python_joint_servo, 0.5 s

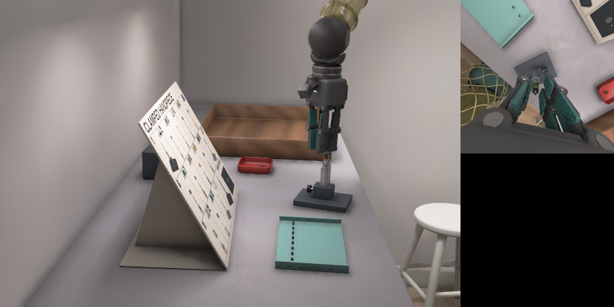R joints 140 51 28 124 -74 -60 37, 600 -311 148, 0 -1 -100, 26 -96 1, 19. Torso joints 646. Camera 1080 919 497, -21 -94 -28, -98 21 2
arm.servo_j([2.445, 0.894, 0.490, 2.160, -1.293, -1.051, 0.639])
arm.gripper.move(0.019)
torso.move(0.646)

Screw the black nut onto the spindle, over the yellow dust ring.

arm.servo_j([2.382, 0.953, 0.593, 2.182, -1.344, -1.130, -0.385])
